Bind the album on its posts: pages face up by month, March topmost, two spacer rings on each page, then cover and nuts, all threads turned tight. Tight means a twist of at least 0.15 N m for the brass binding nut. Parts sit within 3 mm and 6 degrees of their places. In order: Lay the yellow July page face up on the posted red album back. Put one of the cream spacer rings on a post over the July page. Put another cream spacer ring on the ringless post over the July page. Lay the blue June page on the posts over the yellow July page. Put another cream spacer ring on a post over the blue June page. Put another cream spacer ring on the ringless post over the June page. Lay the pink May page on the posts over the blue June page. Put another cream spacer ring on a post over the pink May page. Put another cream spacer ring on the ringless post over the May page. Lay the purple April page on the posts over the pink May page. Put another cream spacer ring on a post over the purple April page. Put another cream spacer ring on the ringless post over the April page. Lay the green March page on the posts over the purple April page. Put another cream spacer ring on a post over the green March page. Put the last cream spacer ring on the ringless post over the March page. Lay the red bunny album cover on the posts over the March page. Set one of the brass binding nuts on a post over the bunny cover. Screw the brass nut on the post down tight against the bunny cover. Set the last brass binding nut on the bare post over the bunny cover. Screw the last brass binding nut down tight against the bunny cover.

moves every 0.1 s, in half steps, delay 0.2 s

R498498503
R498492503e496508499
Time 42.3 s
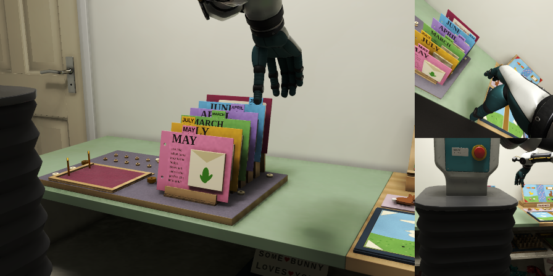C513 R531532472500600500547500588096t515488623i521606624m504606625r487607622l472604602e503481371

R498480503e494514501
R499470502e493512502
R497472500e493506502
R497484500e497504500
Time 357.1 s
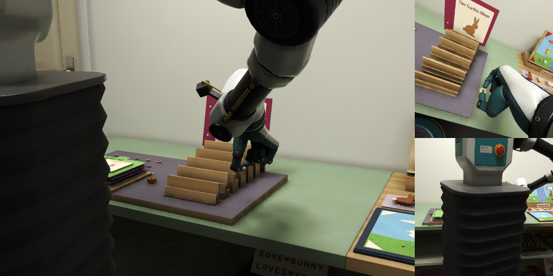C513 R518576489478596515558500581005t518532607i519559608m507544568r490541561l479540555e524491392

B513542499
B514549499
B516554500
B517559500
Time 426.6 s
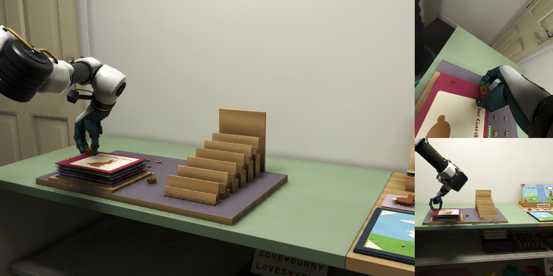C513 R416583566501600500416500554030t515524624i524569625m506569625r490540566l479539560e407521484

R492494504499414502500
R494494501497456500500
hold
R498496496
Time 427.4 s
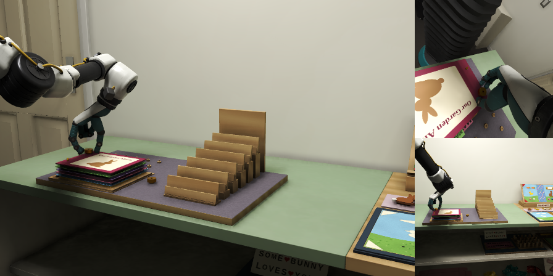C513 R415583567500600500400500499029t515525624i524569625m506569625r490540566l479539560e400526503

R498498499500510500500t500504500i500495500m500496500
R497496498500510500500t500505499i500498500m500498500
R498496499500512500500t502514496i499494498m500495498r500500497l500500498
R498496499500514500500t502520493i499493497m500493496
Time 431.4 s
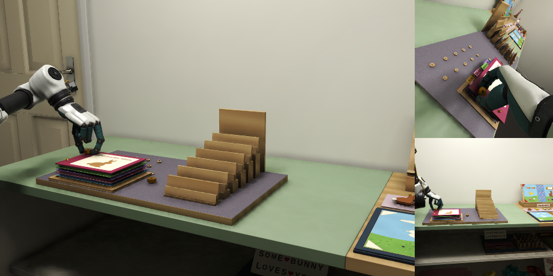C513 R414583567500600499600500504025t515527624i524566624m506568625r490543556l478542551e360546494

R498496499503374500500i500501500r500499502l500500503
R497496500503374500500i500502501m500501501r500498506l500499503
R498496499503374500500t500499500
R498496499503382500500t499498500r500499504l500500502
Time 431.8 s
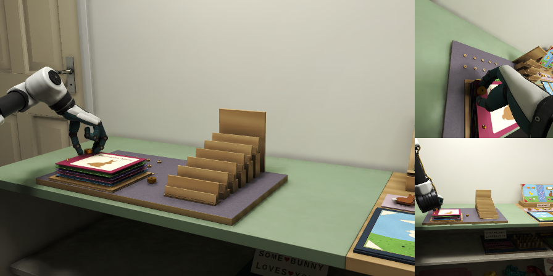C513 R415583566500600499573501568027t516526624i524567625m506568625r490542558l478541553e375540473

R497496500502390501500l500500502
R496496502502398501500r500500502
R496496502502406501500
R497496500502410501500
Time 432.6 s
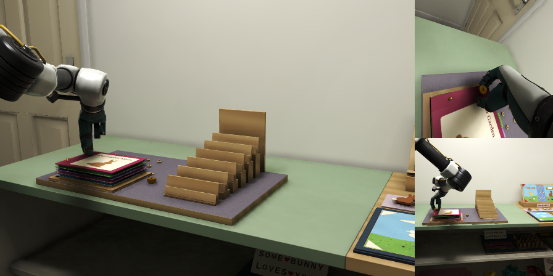C513 R415583566501600499453501588030t515524624i524569626m506568625r490541563l478540557e408517471

R498496503502392501500
R495496504502384501500
R494496505500382500500
R493496502497410500500r500499501l500500501
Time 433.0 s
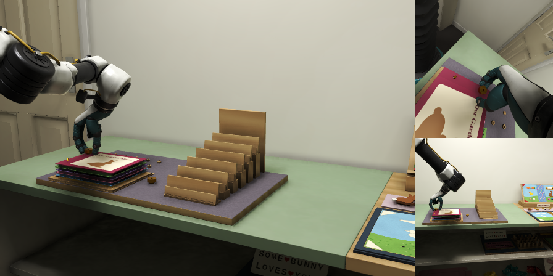C513 R415583566500600501408500538029t515525624i524569625m506569625r490541563l479540557e405523489

R494496501497452500500
Rt500499500l500500502
R500496497i500501500r500500501
Rr500500501
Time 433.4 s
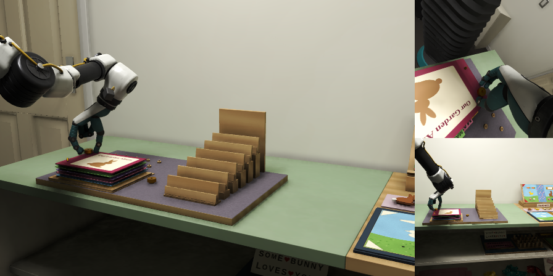C513 R415583567499600500400499498029t515525624i524569625m506569625r490540564l478540558e400526503

Rr500500501
Rt500502500i500497500m500498500r500500501
R497498500501504498500t500504500i500495500m500495500
R497498500501508498500t500504500i500495500
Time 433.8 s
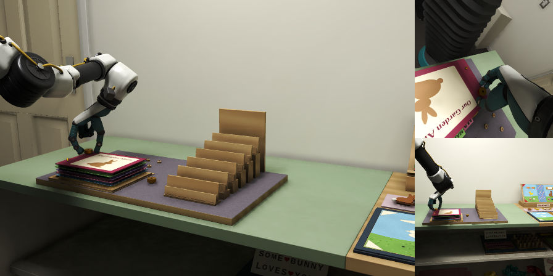C513 R415583567499600500400499499028t515525624i524568626m506568625r490540566l478540559e400526503

R498498499500510500500t500504500i500495500m500495500
R498498499500510500500t500504500
R498498499500510500500t500501500i500499500m500499500
R498496499498510499500t501506499i499496499m500497499r500500499
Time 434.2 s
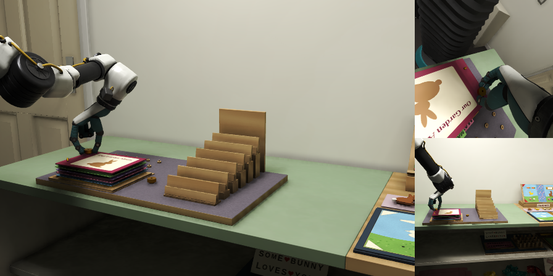C513 R415583567500600500400500504020t515529624i524563626m506564625r490540566l478540559e401526501

R498496499500516500500t501513496i499493497m500494497r500500497l501500498
R498498499500526500500t502514495i499492497m500493496
R500498497500552500500t501512497i499492498m500493498r500500497l501500497
R502496497500586500500t502513496r500500497
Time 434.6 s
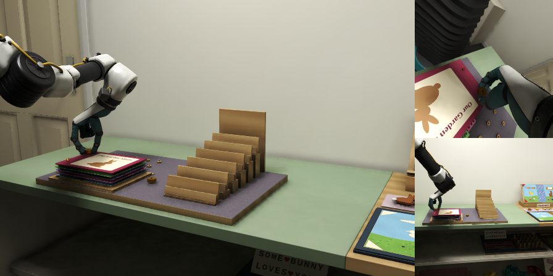C513 R415583567500600500401500515016t515531624i524562625m506562624r490540564l479540558e402526498

R501496496501606498500t502516495i498491497m499491497r500500497l500500498
R499498494501606498500t502511497i499493498m499493497r500500497l500500498
R498498496500600500500t502507498i499494498m500494498r500500497l500500498
R498498496500594500500m500495498l500501498
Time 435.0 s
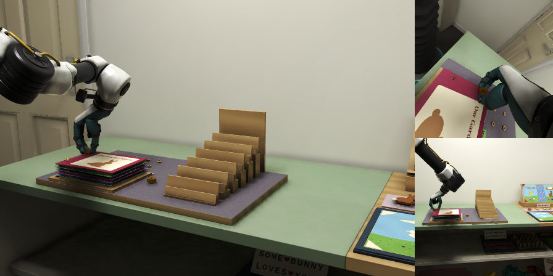C513 R415583566500600500427501569015t514532623i524562625m506563625r490540560l479540555e408520479

R497498498500592500500t502506499m500494498r500501498l500501498
R497498498501590498500l500501498
R496498499501590498500
R496498499501590498500r499501499l500501499
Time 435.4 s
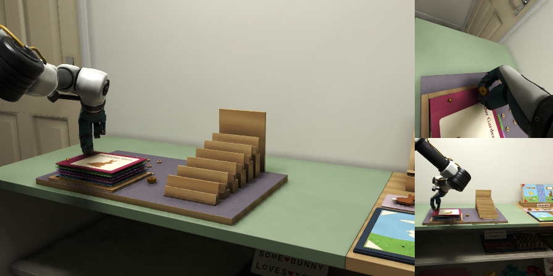C513 R415583566499600500480500598016t515532624i524562625m506563625r491541558l479541552e405519467

R496498499498596499500t501505498m500495498l500501499
R496498499498604499500t501504499i499495499m500496499r499501499
R497498500498612499500r500502499
R497498500498616499500t501505499m500495498
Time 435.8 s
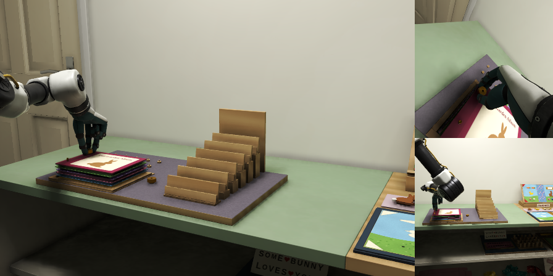C513 R414583567499600500541500591016t515532624i524562625m506563625r490541557l478542551e387532466

R497498500498620499500
R496498502498622499500t501504499
R496498502497622498500i499496499m501497499r500500501l500499501
R498498503496622499500t501503499
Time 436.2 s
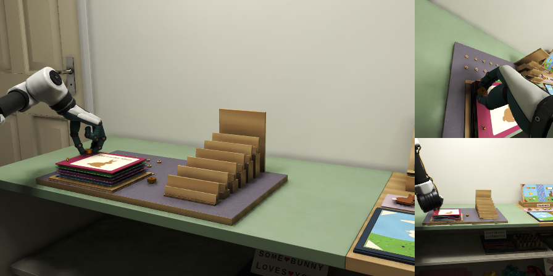C513 R414583567499600501593500537016t515531624i524562626m506562625r490543556l478542551e366544481

R499498502497620500500r500499502l501499502
R500498500497618500500m500497499
R501496498498590499500t502505499
hold
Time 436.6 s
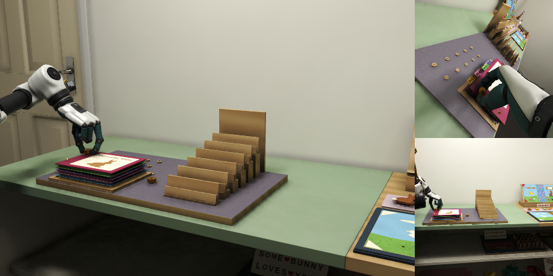C513 R415583567500600501592501461017t514530624i524561625m507562625r490542558l479541553e360545503

R498496499497514500500
hold
hold
R497496500500482500500t501504499i499499499m500499499
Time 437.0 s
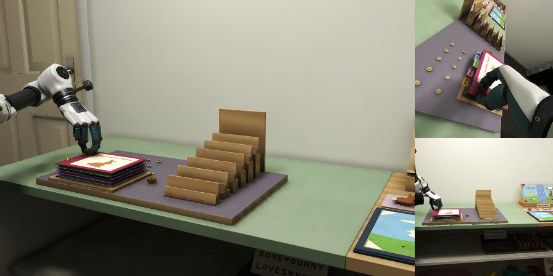C513 R415583567500600500582500442017t515530624i524561625m506562625r490542558l479541553e362543509

R497496500500460500500t500501500i500499500m500499500
R496498499500428500500t500498500i500501500m500502500
R493498500501400498500t499496500i500503500m500504500
R494498498501384498500t499494500i500508500m500507500r500500501l500500501
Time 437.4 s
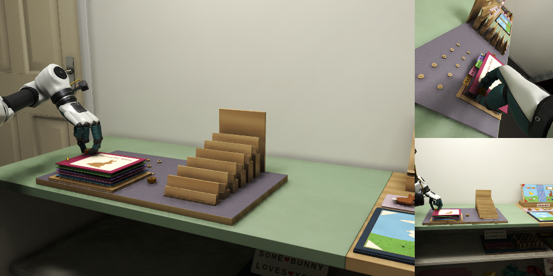C513 R415583567500600500593500463018t515529624i524562626m506563625r490542558l479541553e360545503

R495498496500380500500t500496500i500509500m500506500r500500502l500500502
R498498496500378500500t500498500i500507500l500500503
R497498498502378501500m500501500r500500502l500500503
R498498499502378501500r500500502l500500503
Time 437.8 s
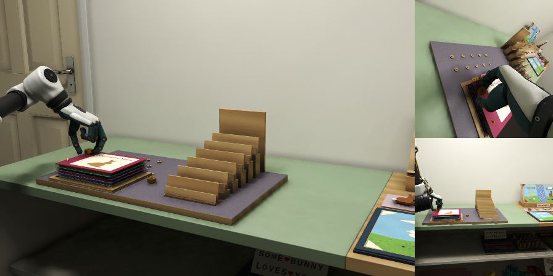C513 R414583567500600499592500539031t515524624i524570625m506570625r490542560l478541555e366544482

R498498499502380501500
R500496497502386501500i500499500r500500502
R500496497502394501500i500498500r500500502l500499501
R500498500499400502500t501504500m500498500r500498503l501499502
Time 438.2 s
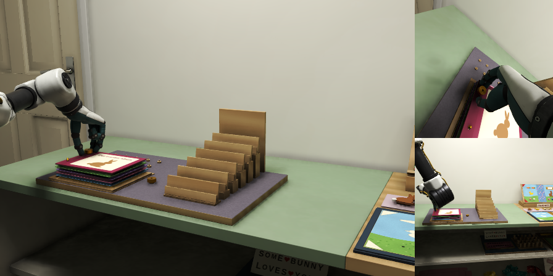C513 R414583566501600500537500593032t515524624i524572625m506570625r490542562l478541558e388532465

R502498501499408502500t501500500m500499500r500500502l500499501
R503498502499414502500i500499500r500499501
R504498501499414502500t499498500m500501500r500499501l500500501
R503498502499412502500r500499501
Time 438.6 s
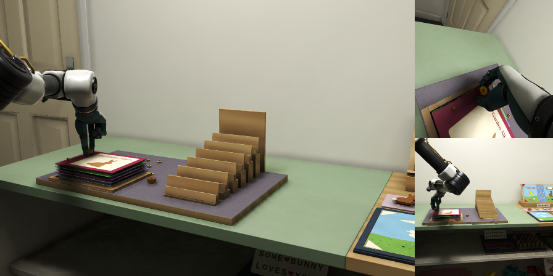C513 R415583566501600500475501597029t516525624i524570625m506569625r490541565l478539559e405519467

R502496501499408502500
R500496503500400503500
R500496503500390503500
R496496505500382503500
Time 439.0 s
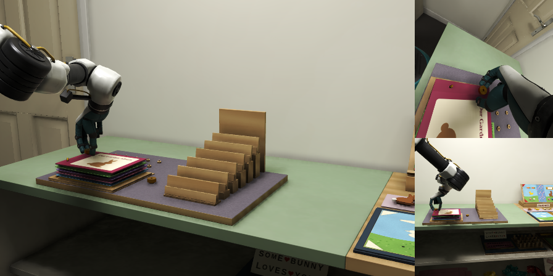C513 R415583566501600500425501566030t515524624i524569625m506569625r490540566l478539560e408520479

R492496504500386500500
R490496503500422500500
R496496499497464500500
hold
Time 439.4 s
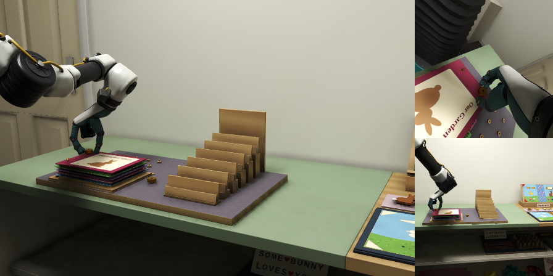C513 R415583567499600501400499503030t515524624i524569625m506569625r490540566l478539560e401526501

hold
hold
hold
R496498502501504498500t500504500i500495500m500495500
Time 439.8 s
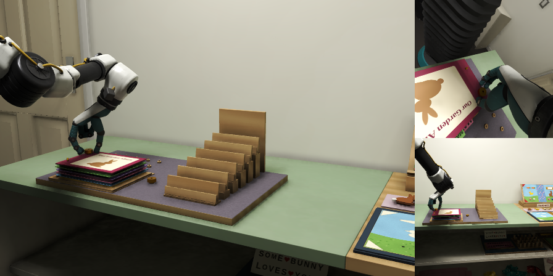C513 R415583566499600500400499499030t515524624i524569625m506569625r490540566l478539560e400526503

R496498502501508498500
R498498499498510499500t500504500i500495500m500495500
R498496499500510500500t500504500i500496500m500496500
R498496499500510500500t500504500
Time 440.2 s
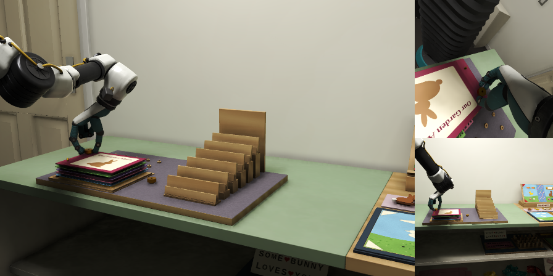C513 R415583567500600500400500503022t515528624i524565625m506565625r490540566l478539560e400526502

R498496499500512500500t501510497i499495498m500495498r500500499l501500499
R498498499500518500500t502517494i498492497m499492496r500500497l501500497
R498498499500530500500t502516495
R500496497501562498500t501512497i499494499r500500497
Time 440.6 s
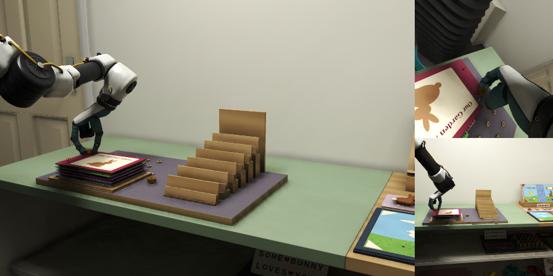C513 R415583567500600500401500512016t515531624i523561625m506563625r490540565l479540559e402526499

R502496497501594498500t501510498m500494498r500500497l500500498
R501496496500608500500t501511497l500500498
R500498497500606500500m500492497r500500497l500500498
R500498497500600500500i499493498m500492497r500500497l501501498
